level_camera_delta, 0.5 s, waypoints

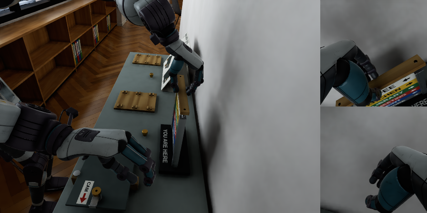R -20 388 273, 63 76 -17, 73 -65 -20, 29, tips 21 33 153, 30 83 154, 6 83 155. L 106 356 607, -4 100 0, -100 -4 2, 23, tips 21 -35 153, 29 -78 155, 5 -78 154. Base. Camera 663, 4 58 81, 100 -7 0

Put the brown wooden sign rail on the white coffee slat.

R499500501500500500499t500500500i500500500 L500513500501500499486t502482495i500513496m500506498 B500500500
